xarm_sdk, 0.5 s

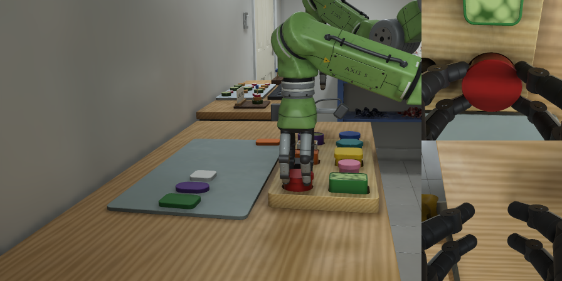R 340 -459 139, 1 0 -100, -1 100 0, 31, tips 18 -24 147, 18 24 146, -18 24 146, -18 -24 146. L 336 177 54, 1 0 -100, 0 100 0, 40, tips 20 28 145, 18 -29 145, -18 -27 145, -18 28 145. Base. Camera 244 1045 342, 28 -93 -24, -96 -27 -5
right.set_servo_cartesian([339.6, -459.2, 138.7, -180.0, 0.4, -179.7])
right.set_gripper_position(212)
right.move_thumb(18.1, -23.8, 146.7)
right.move_index(18.4, 23.7, 146.5)
right.move_middle(-18.4, 24.1, 146.5)
right.move_ring(-18.4, -23.9, 146.3)
left.set_servo_cartesian([335.5, 177.1, 54.1, 179.9, 0.7, -180.0])
left.set_gripper_position(273)
left.move_thumb(19.9, 27.8, 145.2)
left.move_index(18.4, -28.6, 144.9)
left.move_middle(-18.4, -27.3, 144.6)
left.move_ring(-18.4, 27.8, 144.8)
base.move(0.0, 0.0, 0.0)

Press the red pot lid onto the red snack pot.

right.set_servo_cartesian([342.5, -458.6, 138.1, -179.9, 0.2, -179.7])
right.set_gripper_position(216)
right.move_thumb(18.5, -23.4, 146.8)
right.move_index(18.4, 24.0, 146.3)
right.move_middle(-18.4, 24.2, 146.4)
right.move_ring(-18.4, -24.0, 146.2)
left.set_servo_cartesian([336.6, 177.6, 63.7, 179.9, -1.5, -179.9])
left.set_gripper_position(174)
left.move_thumb(17.8, -5.8, 130.1)
left.move_index(18.4, 17.2, 122.2)
left.move_middle(-17.4, 17.6, 121.6)
left.move_ring(-18.4, -16.1, 123.0)
base.move(0.1, -0.1, 0.0)
